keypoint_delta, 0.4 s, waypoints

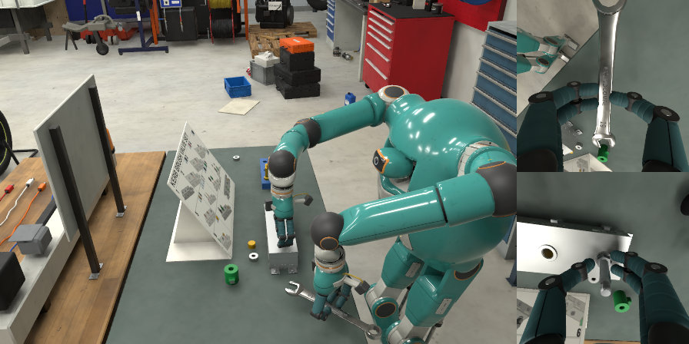R 39 750 951, -1 100 -2, 22 -2 -97, 22, tips 0 -20 146, 12 19 146, -12 19 146. L 136 727 673, 9 99 11, -65 14 -74, 12, tips 0 17 130, 12 -13 131, -12 -12 131. Base. Camera 830, -2 49 87, 100 4 0

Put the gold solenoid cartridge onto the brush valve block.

R500458500499501506501501495t500497500i500503500m500503500 L500499500508499509492503491t500487492i500515490m500511494 B500500500
